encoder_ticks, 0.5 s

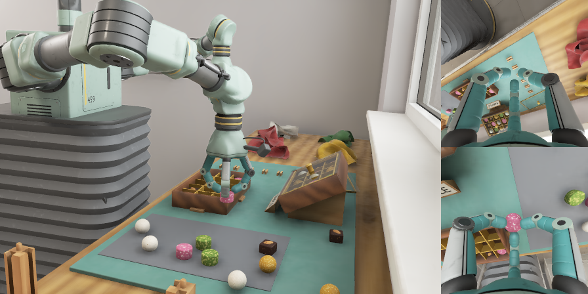R joints 105 31 -117 101 -105 82 2, 501 -154 80, 0 0 -100, -76 -65 0, 24, tips 0 -23 133, 16 10 133, -16 9 133. L joints 102 70 -78 124 157 -135 12, 362 347 230, 1 0 -100, 8 100 0, 15, tips 0 15 147, 14 -8 147, -13 -8 147. Torso joints 319. Base. Camera 676 -999 384, -22 95 -22, 97 23 4
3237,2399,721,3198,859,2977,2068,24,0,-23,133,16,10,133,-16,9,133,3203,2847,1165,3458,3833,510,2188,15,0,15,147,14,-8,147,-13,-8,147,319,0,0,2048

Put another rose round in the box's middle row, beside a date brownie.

3226,2265,766,3288,831,2976,2309,9,0,-19,131,12,7,130,-13,8,131,3205,2846,1165,3458,3834,509,2189,15,0,16,147,13,-7,147,-13,-7,147,318,0,0,2048
